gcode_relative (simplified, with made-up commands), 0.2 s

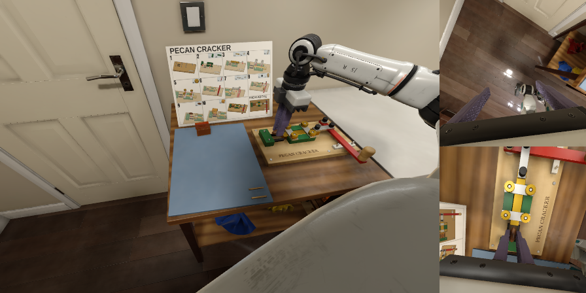R 431 -448 60, 0 0 -100, -94 33 0, 17. L 347 349 190, 0 0 -100, 33 -94 0, 128. Base. Head -29 46. Camera 140 -40 445, 61 -34 -72, -49 -87 0

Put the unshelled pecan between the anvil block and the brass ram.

T1 G91 G1 X0.0 Y-0.1 Z-6.1 A0.0 B0.0 C0.0 S7.0
